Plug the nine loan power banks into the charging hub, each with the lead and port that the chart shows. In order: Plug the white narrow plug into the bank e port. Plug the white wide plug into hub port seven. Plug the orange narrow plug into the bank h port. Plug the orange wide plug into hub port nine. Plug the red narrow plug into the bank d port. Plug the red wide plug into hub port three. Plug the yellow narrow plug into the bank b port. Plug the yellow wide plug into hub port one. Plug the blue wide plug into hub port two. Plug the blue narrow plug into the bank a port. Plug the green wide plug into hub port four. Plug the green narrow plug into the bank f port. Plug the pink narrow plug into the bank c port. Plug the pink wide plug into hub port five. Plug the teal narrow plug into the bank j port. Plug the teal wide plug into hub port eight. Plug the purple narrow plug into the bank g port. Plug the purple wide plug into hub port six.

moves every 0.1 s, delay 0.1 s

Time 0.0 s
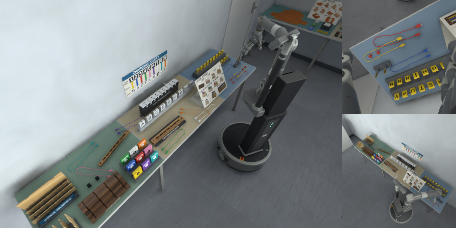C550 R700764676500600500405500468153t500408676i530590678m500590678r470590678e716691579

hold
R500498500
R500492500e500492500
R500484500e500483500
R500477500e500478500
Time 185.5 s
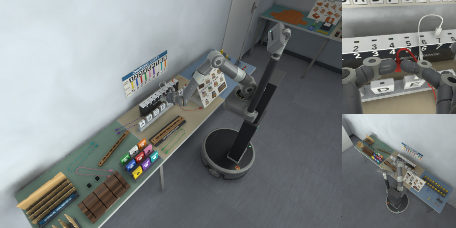C550 R487812567446545571579499561005t500484658i530595676m500512661r470594677e580703545

R493513494
R498504498t500509495m500486492
Rt500508495i500499501m500487493
R500499500500499500500t500505497m500492496r500499500
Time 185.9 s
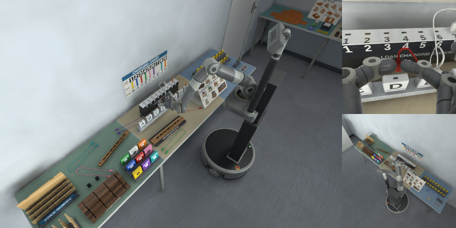C550 R483819562443541572578498563005t500484658i530595676m500512661r470594677e574711541

hold
Ri500508496r500508496
Ri500510495r500510495
Ri500510495r500510495
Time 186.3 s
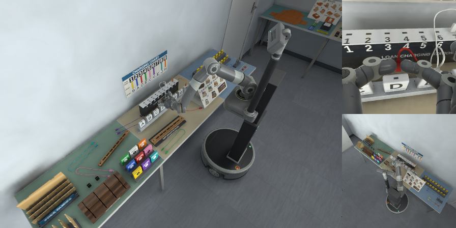C550 R483818562443541571577498563005t500484658i530595676m500512661r470594676e574711541

Ri500509495r500509495
Ri500509494r500509494
Ri500509494m500492495r500509494
Ri500509494r500509494
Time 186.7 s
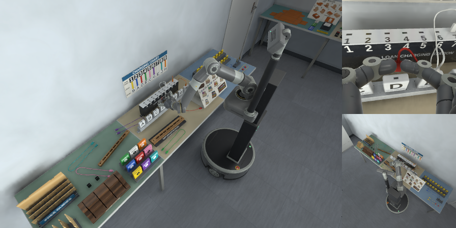C550 R483818562443541571577498563005t500484658i530607670m500512661r470607670e574711541

Ri500509494r500509494
hold
hold
R500505500500497500500
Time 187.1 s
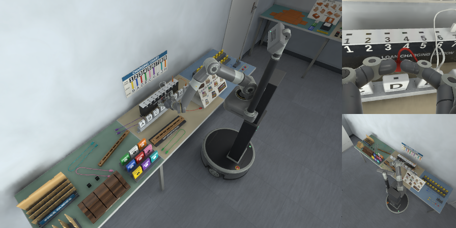C550 R483818562443541571577498563005t500484658i530618663m500512661r470617663e574711541

R500511500500494500500
R500513501500493500500
R499512501500493500500
R500510500500495500500
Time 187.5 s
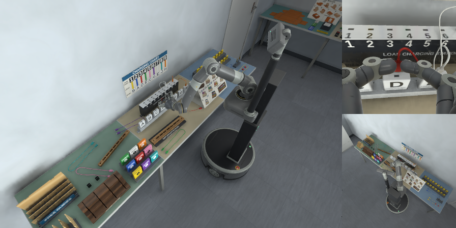C550 R482822562438541567573498569005t500484658i530619662m500512661r470618662e574712542

R501506500
R501504500
R500503500
R500502500
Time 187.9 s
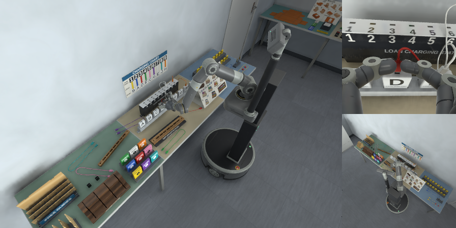C550 R482825562435541564570498572005t500484658i530619662m500512661r470618662e573713543

R500502500
R500502500
hold
hold
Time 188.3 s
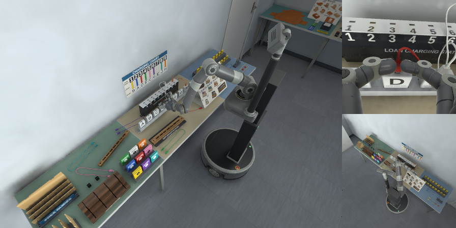C550 R482826562435541564570498572006t500484658i530619662m500512661r470618662e573714542

R500500500
R500499500
hold
hold
R500500500
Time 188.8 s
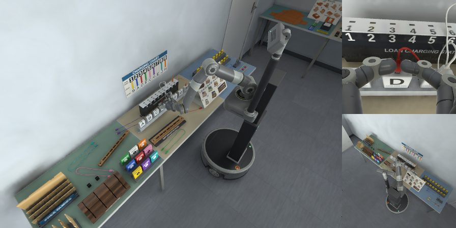C550 R482826562435541564570498572006t500484658i530619662m500512661r470618662e573714542

R500501500499500499500
R500501500495501494500e503494513
R500500501491501489500
R499499502488500487500
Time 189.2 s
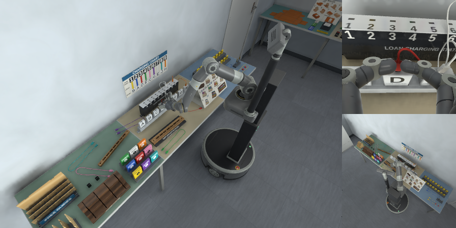C550 R482826562438548563570497571006t500484658i530619662m500512661r470618662e573713545

R500500501488500486500
R500500501488500486500
R499500501487500486500
R499500501487500487500
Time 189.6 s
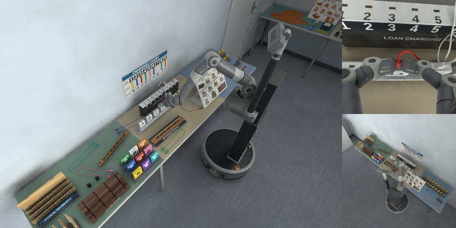C550 R482826562451569552570495572006t500484658i530619662m500512661r470618662e577707554

R499500501488500487500
R499500501488500486500
R499501502488500486500
R499501502487500487500
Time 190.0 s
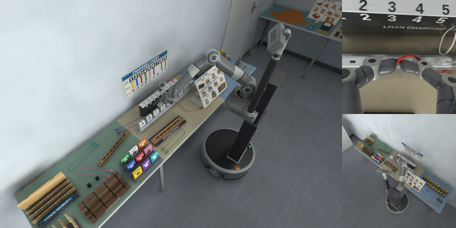C550 R482826562467586538569495572006t500484658i530619662m500512660r470618662e578707565

R500501502488500488500
R500504502493500492500
R500506501
R501507500
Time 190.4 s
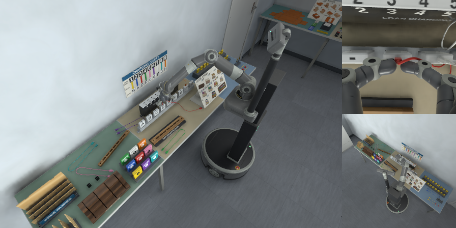C550 R482827562479594526568495573006t500484658i530619662m500512660r470618662e577713574

R501508501i500507494r500507494
R500510502
R500510502
R501511502i500503497r500503497
